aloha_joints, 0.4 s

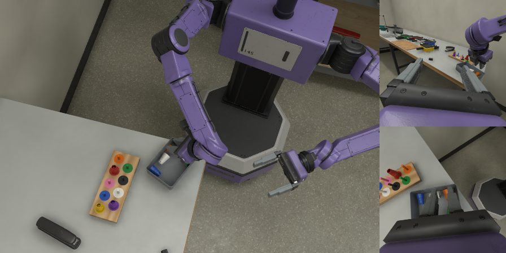R joints 117 11 50 78 -24 -127 23, 521 -179 90, -17 -60 -78, -96 28 -1, 25. L joints 106 71 60 124 113 -14 -22, 550 125 176, 68 -73 -7, -73 -68 -5, 94. Torso joints 644. Camera 1102 -16 1530, -42 -9 -90, -35 93 7
[1.856, 1.247, 1.048, 2.165, 1.970, -0.237, -0.381, 1.00, 2.042, 0.187, 0.870, 1.368, -0.423, -2.211, 0.402, 0.27, 0.644]

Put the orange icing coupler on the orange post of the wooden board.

[1.857, 1.247, 1.047, 2.165, 1.972, -0.237, -0.383, 1.00, 2.025, 0.182, 0.860, 1.371, -0.413, -2.183, 0.425, 0.27, 0.644]
